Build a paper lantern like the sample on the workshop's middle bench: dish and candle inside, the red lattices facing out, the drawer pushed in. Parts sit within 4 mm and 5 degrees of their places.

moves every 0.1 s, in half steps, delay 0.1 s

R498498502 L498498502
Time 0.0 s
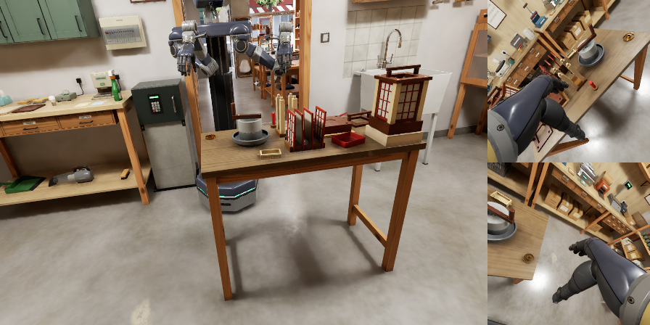C526 R432541620500600500483500401096t515488623i521606624m504606625r487607622l472604602e445545698 L554552658500600500517500599096t515512623i521394624m504394625r487393622l472396602e560559733

L498500504
L494508504500500502500
L488520506502502504500e496506514
L482532508506504508500e494506524
L474544512506504514500e490510532
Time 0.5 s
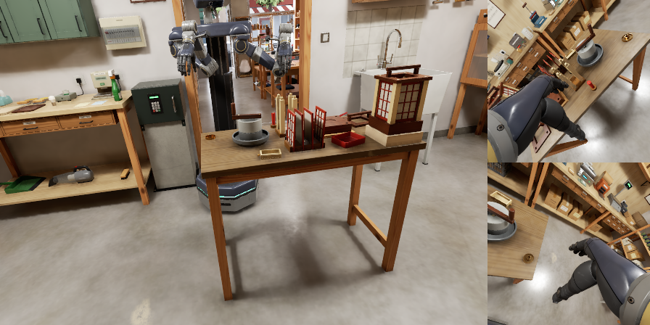C526 R432541620500600500483500401096t515488623i521606624m504606625r487607622l472604602e445545698 L553556659498600502518499598096t515512623i521394624m504394625r487393622l472396602e559560736

R498500504 L464556516508504518500e484516538
L454564517508504522500e479518542
L442566519508506528500e473520546
L432566521506504532500e469520548
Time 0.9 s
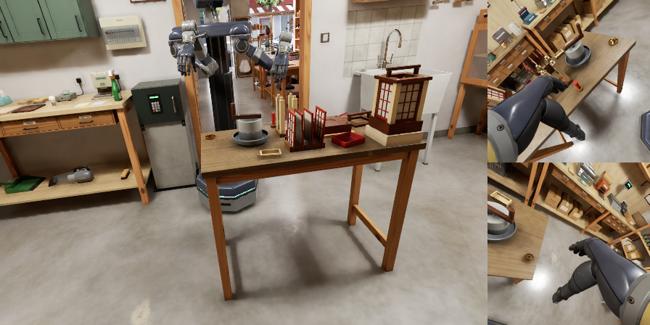C526 R432541620500600500483500401096t515488623i521606624m504606625r487607622l472604602e445545698 L544569662482598508521496598096t515512623i521394624m504394625r487393622l472396602e554564745

L422564523506504536500e465522550
L414556523504502538500e461522546
L408546521503500540500e459522543
L406536519501500542500e460520537
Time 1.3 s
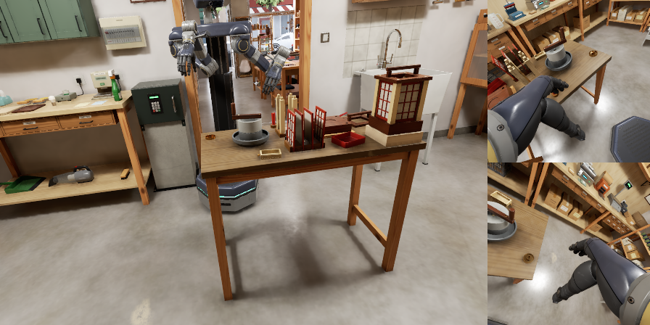C526 R432541620500600500483500401096t515488623i521606624m504606625r487607622l472604602e445545698 L525582666456589512525499597096t515512623i521394624m504394625r487393622l472396602e545569756

L408524515499498542500e460518533
L414512511499496540500e460518527
L422502507500496538500e464516520
L432496505500498532500e468514516
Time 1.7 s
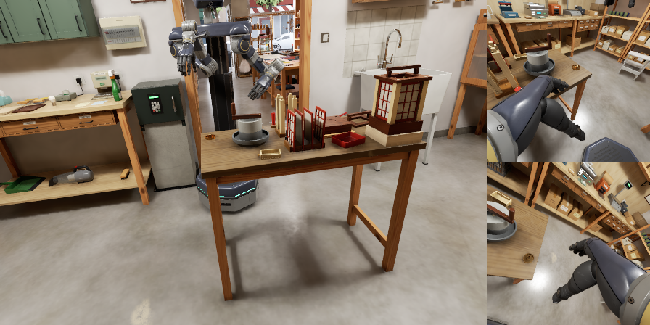C526 R432541620500600500483500401096t515488623i521606624m504606625r487607622l472604602e445545698 L504586668431571512522506597096t515512623i521394624m504394625r487393622l472396602e537573762

L444492503500498526500e474510512
L458492501500498522500e480508508
L472494502500498514500e486506506
L486496502500498506500e492504504
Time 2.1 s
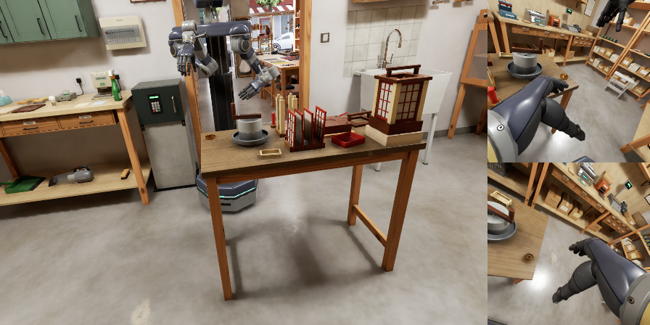C526 R432541620500600500483500401096t515488623i521606624m504606625r487607622l472604602e445545698 L493584668418556510519510598096t515512623i521394624m504394625r487393622l472396602e532575764

Le498502502
hold
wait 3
L496498504
L496498506
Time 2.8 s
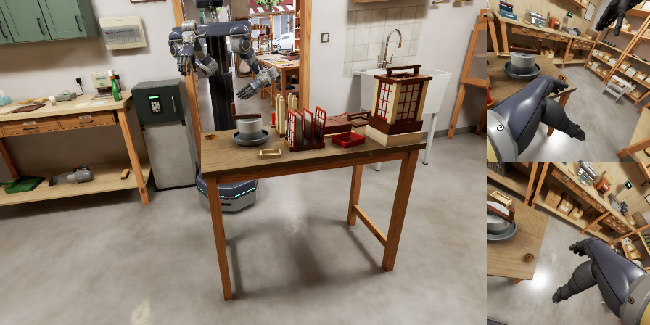C526 R432541620500600500483500401096t515488623i521606624m504606625r487607622l472604602e445545698 L492584668417555509518510598096t515512623i521394624m504394625r487393622l472396602e531575764

hold
hold
hold
L498498502498500502500
L494498502498500504500
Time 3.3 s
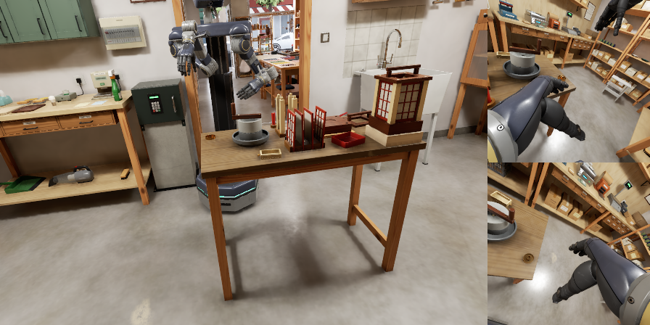C526 R432541620500600500483500401096t515488623i521606624m504606625r487607622l472604602e445545698 L492584669417555509518511598096t515512623i521394624m504394625r487393622l472396602e531575765

L488496502500500506500
L482494502500500508500e482512498
L474490502498498512500e470518500
L468486502498498514500e464522498
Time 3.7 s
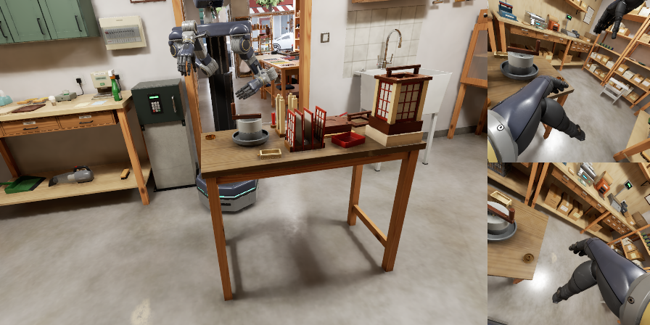C526 R432541620500600500483500401096t515488623i521606624m504606625r487607622l472604602e445545698 L489583669414551509517512598096t515512623i521394624m504394625r487393622l472396602e527577765

L462482500496500518500e460524493
L458476495494500520500e452526489
L456468491492500522500e446528483
L454456487488500524500e442530475
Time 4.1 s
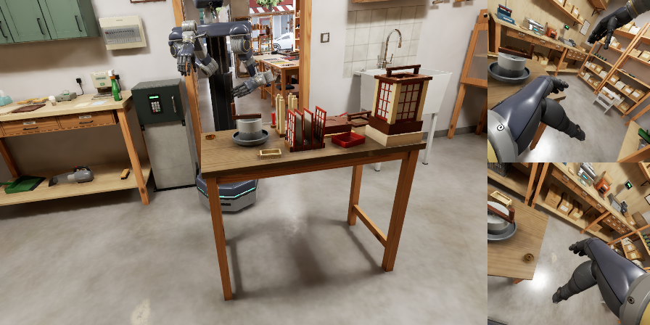C526 R432541620500600500483500401096t515488623i521606624m504606625r487607622l472604602e445545698 L480578667408538506514518597096t515512623i521394624m504394625r487393622l472396602e516583763

L454446483486502524500e440530467
L456438479482502524500e439530457
L460428477478502522500e441530449
L466416478474502520500e445528439
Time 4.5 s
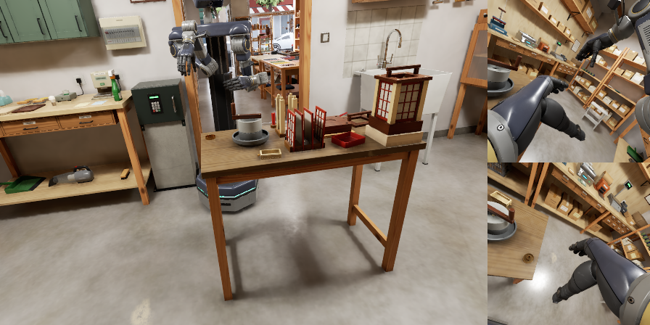C526 R432541620500600500483500401096t515488623i521606624m504606625r487607622l472604602e445545698 L471565663402521504511533594096t515512623i521394624m504394625r487393622l472396602e503589754

L470408478470504516500e451524427
L478402480466504512500e459518417
L484400486464504508500e471514412
L490400492462504502500e487510408
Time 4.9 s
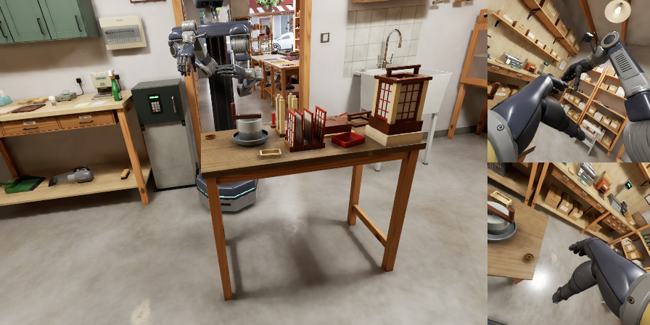C526 R432541620500600500483500401096t515488623i521606624m504606625r487607622l472604602e445545698 L465544657401512503509555583096t515512623i521394624m504394625r487393622l472396602e494594736

L494402498460504495500e503502402
L496410506460504489500e517494402
L498420512462502484500e535488406
L498432516464502476500e551482411
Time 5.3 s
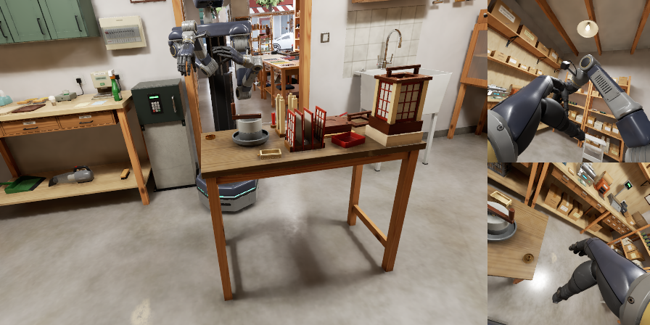C526 R432541620500600500483500401096t515488623i521606624m504606625r487607622l472604602e445545699 L464524657402518502516576563096t515512623i521394624m504394625r487393622l472396602e498593715

L498448518466500470500e565474419
L500466518470498464500e579466433
L500482518475498460500e589460447
L502498516479496456500e594454461
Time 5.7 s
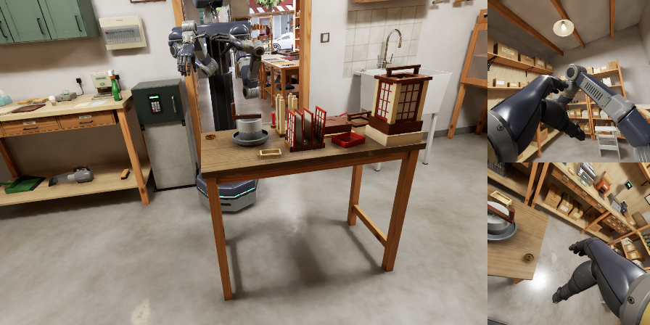C526 R432541620500600500483500401096t515488623i521606624m504606625r487607622l472604602e445545699 L464515660410543495536582543096t515512623i521394624m504394625r487393622l472396602e515585699

L506512512485494454500e598448475
L512526508491492452500e600444489
L518538506495490452500e598440505
L524544504501490452500e592438517
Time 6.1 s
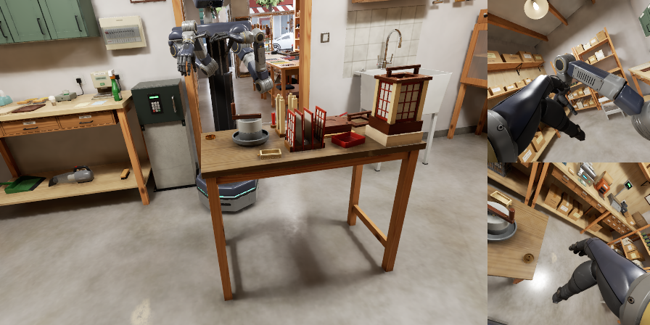C526 R432541620500600500483500401096t515488623i521606624m504606625r487607622l472604602e445545698 L468520661431571485562568538096t515512623i521394624m504394625r487393622l472396602e537573697

L530548502505488454500e586436527
L536552504507488456500e578438537
L542552507511486458500e569440541
L546550509512486462500e557442545
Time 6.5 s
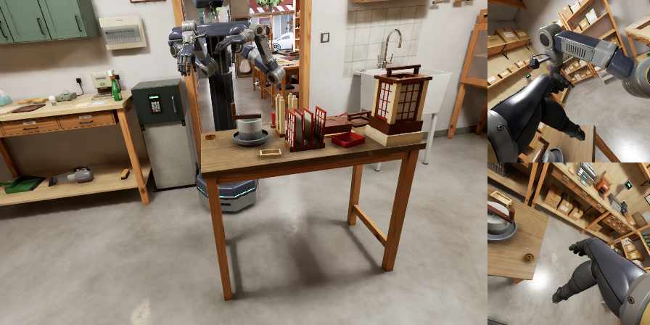C526 R432541620500600500483500401096t515488623i521606624m504606625r487607622l472604602e445545698 L476533662461591484578542547096t515512623i521394624m504394625r487393622l472396602e555559705

L546548511512486466500e547446547
L544544513514488470500e541450547
L542538513514488474500e533454542
L538530514512490478500e526460536
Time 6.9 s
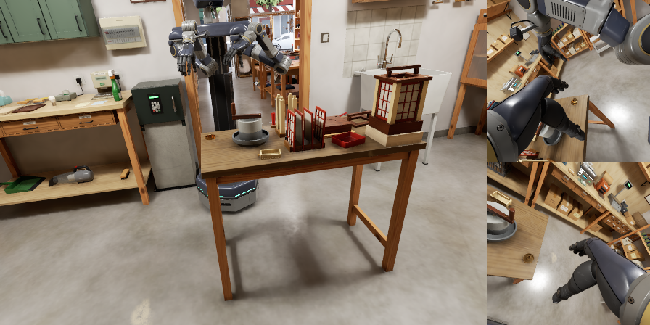C526 R432541620500600500483500401096t515488623i521606624m504606625r487607622l472604602e445545698 L488544664486599492580516558096t515512623i521394624m504394625r487393622l472396602e564548715

L532524514510492482500e520468532
L524520512508492486500e514474526
L518514510506494490500e508482518
L510506506e504490510
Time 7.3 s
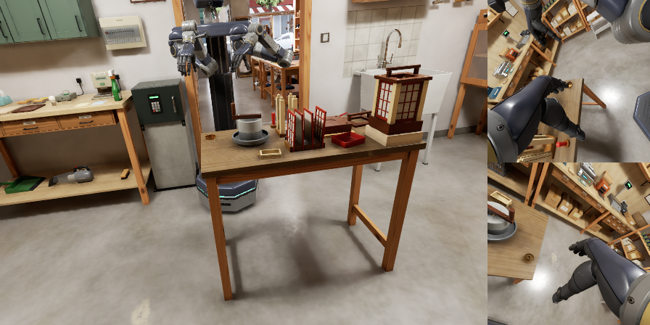C526 R432541620500600500483500401096t515488623i521606624m504606625r487607622l472604602e445545698 L495549667498600499577502564096t515512623i521394624m504394625r487393622l472396602e567542721

L502502504502498498500e502496502
hold
L498498502
hold
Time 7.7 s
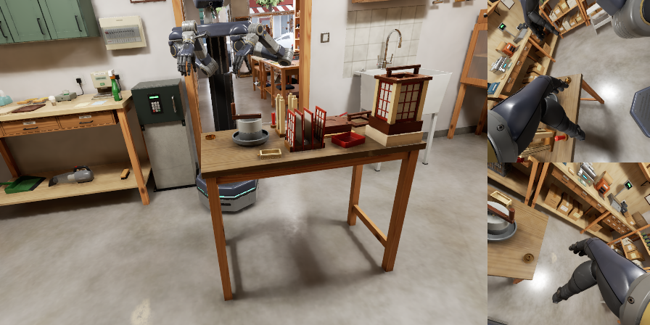C526 R432541620500600500483500401096t515488623i521606624m504606625r487607622l472604602e445545698 L496550667500600501576500565096t515512623i521394624m504394625r487393622l472396602e567542721

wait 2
R498498502
R494490498496502498500
R488474490490504496500e490496488
R478454482484506494500e482492478
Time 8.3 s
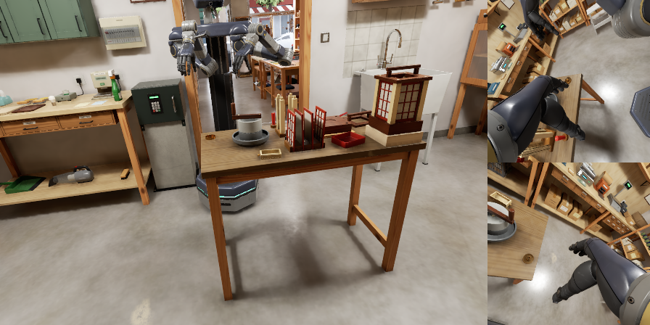C526 R431540619501600498482498402096t515488623i521606624m504606625r487607622l472604602e444545697 L496550667500600501576500565096t515512623i521394624m504394625r487393622l472396602e567542721

R468434476478508492500e474488470
R460412471470512490500e464486462
R452392469462512490500e457482457
R446376473456512489500e447480453
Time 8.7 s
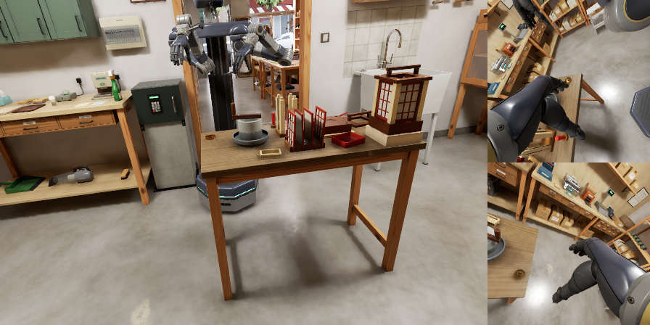C526 R424523612506598479475481405096t515488623i521606624m504606625r487607622l472604602e436541689 L496550667500600501576500565096t515512623i521394624m504394625r487393622l472396602e567542721

R442362481452512489500e435476449
R440352491450512489500e423472447
R442344503448510493500e415470451
R448346515448508497500e405470457
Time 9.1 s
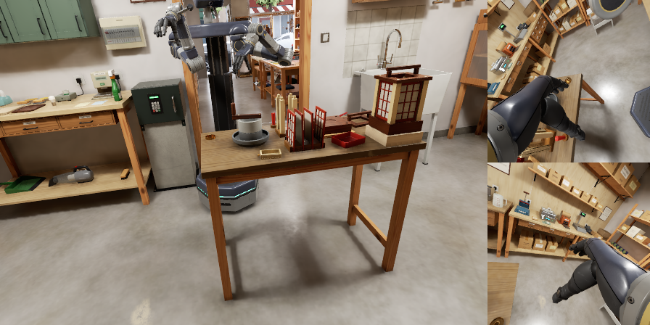C526 R412492607509583445464451420096t515488623i521606624m504606625r487607622l472604602e420535678 L496550667500600501576500565096t515512623i521394624m504394625r487393622l472396602e567542721

R460352527448504501500e392466463
R474366538452500505500e384464471
R487386542456498511500e382464483
R499410540464496516500e378462494
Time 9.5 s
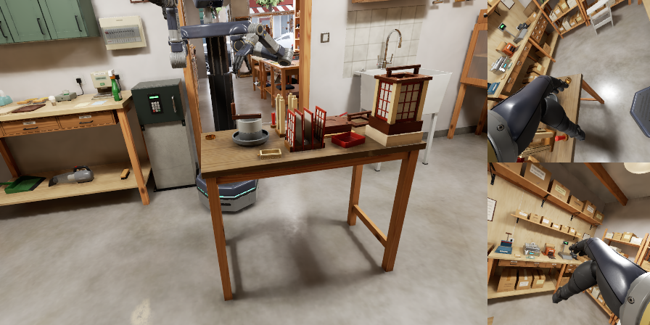C526 R405460612505557418464424445096t515488623i521606624m504606625r487607622l472604602e395526671 L496550667500600501576500565096t515512623i521394624m504394625r487393622l472396602e567542722

R510438534472494518500e382464505
R516466526480492520500e388466517
R518492514490492522500e390464527
R514516504498494520500e396462535
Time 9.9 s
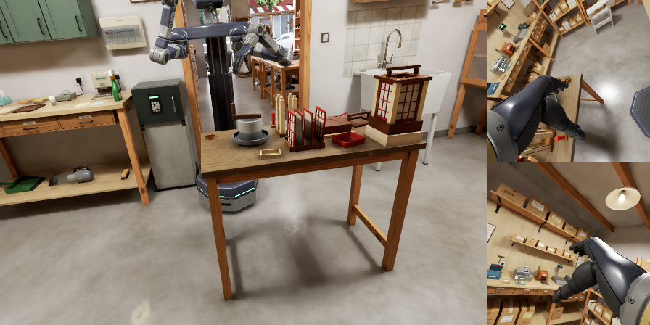C526 R407447617502541409479411460096t515488623i521606624m504606625r487607622l472604602e370517674 L496550667500600501576500565096t515512623i521394624m504394625r487393622l472396602e567542721

R504538496504496518500e405468541 L498500504
R496550490510498516500e417464545
R488558486514500512500e429468545
R480560486514502510500e439476543
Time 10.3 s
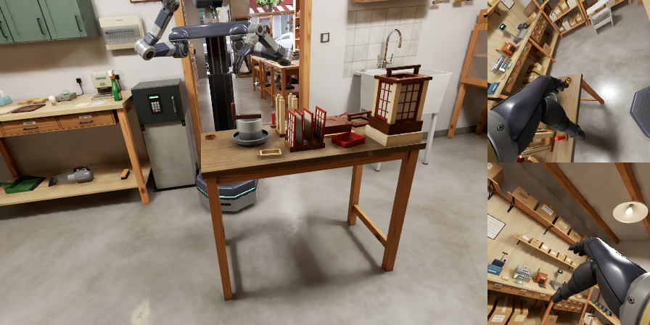C526 R408457615498545411492411455096t515488623i521606624m504606625r487607622l472604602e352510684 L496550667500600501576500565096t515512623i521394624m504394625r487393622l472396602e567542722

R476558488514502508500e451480539
R476552492514502504500e462480536
R480540494512502502500e472484528
R484526498508502502500e484490518
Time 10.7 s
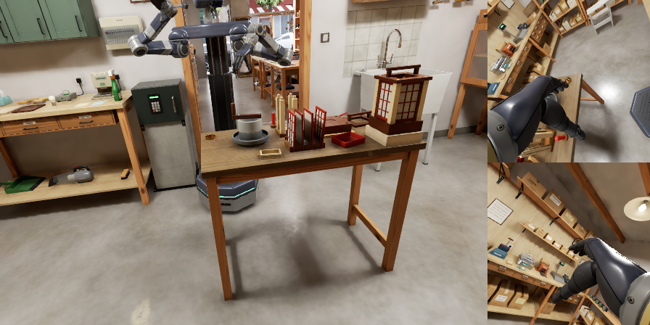C526 R403470612493554416495416447096t515488623i521606624m504606625r487607622l472604602e343505691 L496550667500600501576500565096t515512623i521394624m504394625r487393622l472396602e567542722

R490514500e494496508
R496504502502500500500
hold
hold
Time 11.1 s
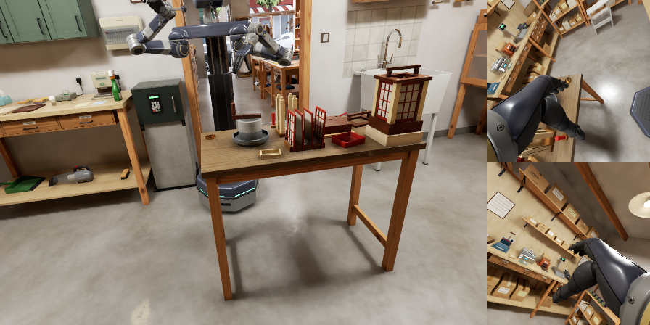C526 R402473612493556418496417444096t515488623i521606624m504606625r487607622l472604602e342505693 L496550667500600501576500565096t515512623i521394624m504394625r487393622l472396602e567542722

hold
hold
hold
R498496506
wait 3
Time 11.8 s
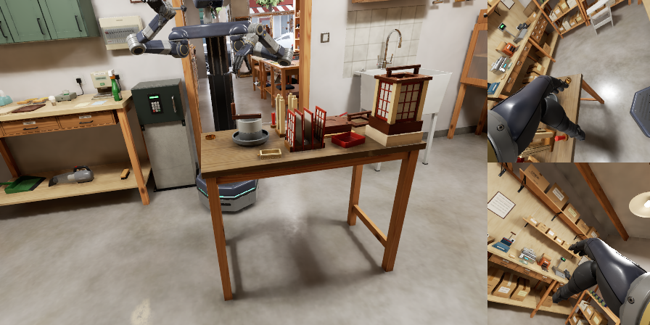C526 R402472612493556418496417444096t515488623i521606624m504606625r487607622l472604602e341505693 L496550667500600501576500565096t515512623i521394624m504394625r487393622l472396602e567542722

R498502502
R492518500504502502500
R478550498514502504500e482508516
R458594495524504506500e466510534
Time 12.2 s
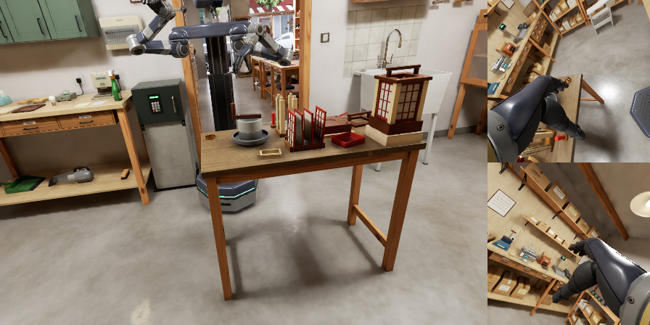C526 R400478612491560420496420440096t515488623i521606624m504606625r487607622l472604602e340506694 L496550667500600501576500565096t515512623i521394624m504394625r487393622l472396602e567542722

R436638499536506508500e453516549
R418674513546506507500e445522565
R408698535554506503500e443526579
R407708561560508497500e445528587
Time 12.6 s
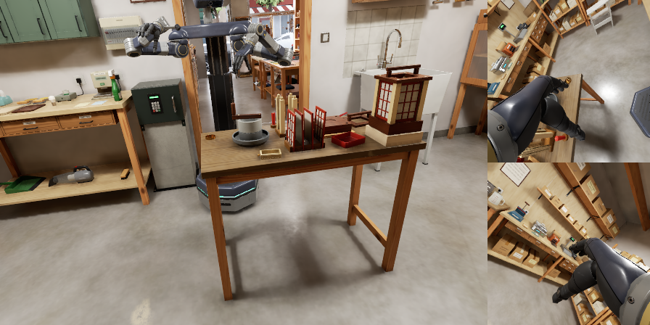C526 R383516615484582445497444418096t515488623i521606624m504606625r487607622l472604602e328510708 L496550667500600501576500565096t515512623i521394624m504394625r487393622l472396602e567542722

R415704585560508489500e455530589
R433686603558508485500e461526592
R453658607550508481500e475522580
R471622598542508481500e483516566
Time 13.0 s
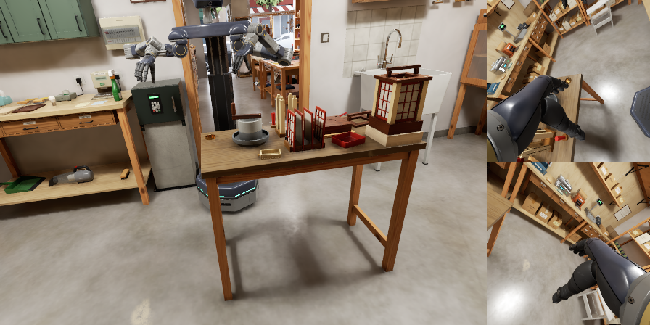C526 R368558637492598484487483402096t515488623i521606624m504606625r487607622l472604602e320517728 L496550667500600501576500565096t515512623i521394624m504394625r487393622l472396602e567542722

R485582578530508484500e491508546
R493546548518504490500
R500516520508502496500
R500502504
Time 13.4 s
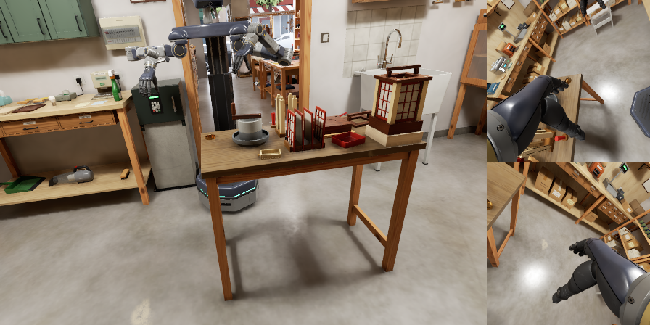C526 R366570649501600500483500401096t515488623i521606624m504606625r487607622l472604602e318519735 L496550667500600501576500565096t515512623i521394624m504394625r487393622l472396602e567542721

hold
hold
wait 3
R500498500
hold
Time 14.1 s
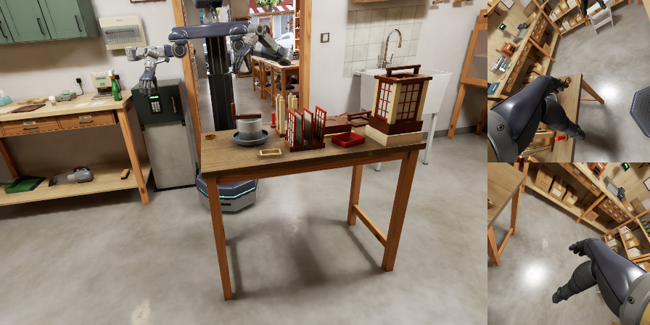C526 R366570649500600500483500402096t515488623i521606624m504606625r487607622l472604602e318518735 L496550667500600501576500565096t515512623i521394624m504394625r487393622l472396602e567542721

hold
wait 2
Li501500500r500507501l500501501
Li502500500m501500500r500533498l502518507
Lm502500500r502561474l505549500
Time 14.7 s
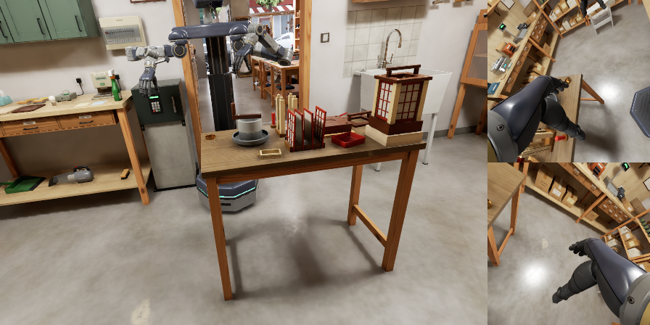C526 R366570649500600500483500402096t515488623i521606624m504606625r487607622l472604602e318518735 L496550667500600501576500565096t515512623i522395624m504394625r487405623l472400605e567542721

Li502500500r502555453l507562474
Lr504530452l505543454
Lr502507473
Lr500501492l501500480
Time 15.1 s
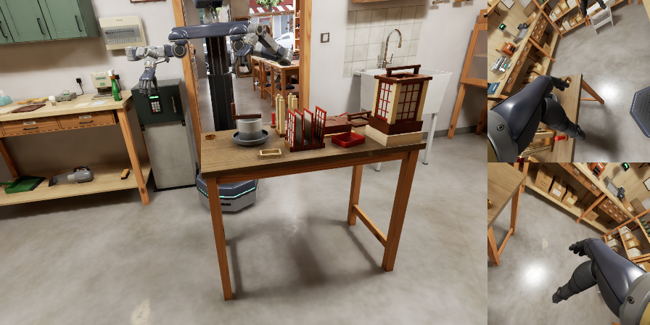C526 R366570649500600500483500402096t515488623i521606624m504606625r487607622l472604602e318518735 L496550667500600501576500565096t515512623i524395624m506394625r490460572l478461567e567542721

Lr500500494
Ll501500496 B502501501
Lr500499497l500500498 B507504506
Lr500500499 B515508514
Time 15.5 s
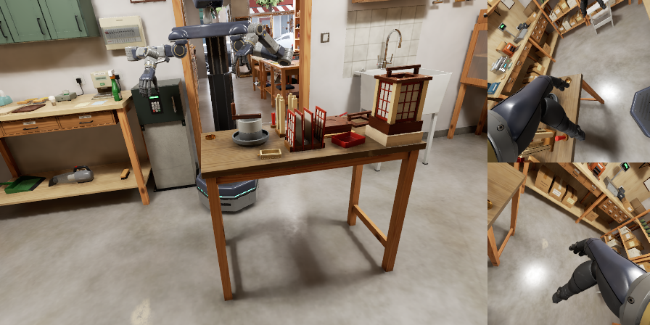C526 R367570647500600500483500401096t515488623i521606624m504606625r487607622l472604602e319518733 L497550667500600500576500565096t515512623i524395624m506394625r490460566l479461560e568542721

B523513521
B531518528
B537523534
B543526540
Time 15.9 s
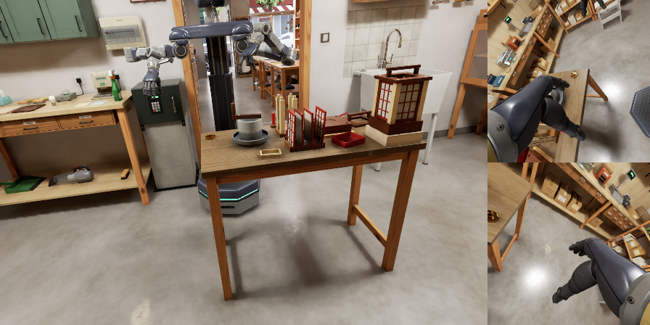C526 R382570627501600500492500400096t515488623i521606624m504606625r487607622l472604602e327519708 L509550657500600500570500571096t515512623i524395624m506394625r490460566l479461560e576542717

B548529545
B552532548
B555534551
R504498502 B556534553
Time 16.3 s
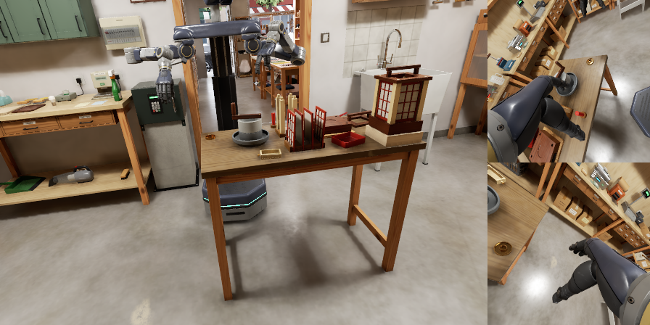C526 R412570594500600500506500400096t515488623i521606624m504606625r487607622l472604602e346519667 L534550642500600500559500581096t515512623i524395624m506394625r490460566l479461560e591542712

B556535553
B556535552
B555534551
B552531548
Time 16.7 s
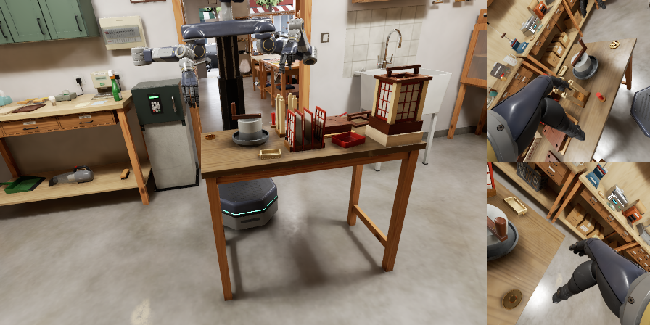C526 R451570564500600500522500403096t515488623i521606624m504606625r487607622l472604602e373518625 L564550631500600500545500589096t515512623i524395624m506394625r490460566l479461560e608542709

B547529544
B542525540
B536522534
B530518528
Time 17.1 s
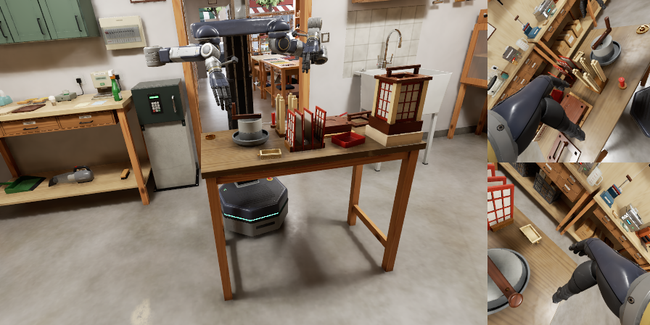C526 R484570545500600500534500406096t515488623i521606624m504606625r487607622l472604602e399518596 L587550626499600500534500594096t515512623i524395624m506394625r490460566l479461560e621542709

B523513521
B515508514
hold
hold
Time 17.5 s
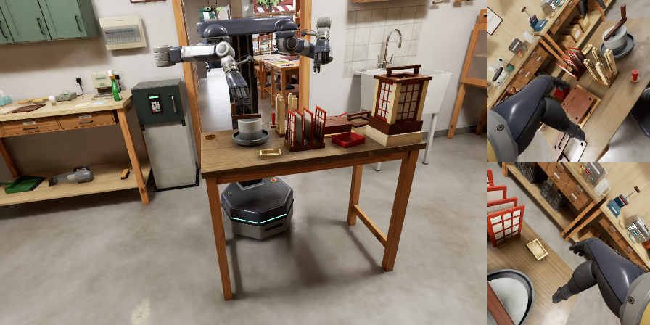C526 R497570539500600500538500408096t515488623i521606624m504606625r487607622l472604602e409518587 L596550625499600500529500596096t515512623i524395624m506394625r490460566l479461560e626542710

hold
hold
hold
hold
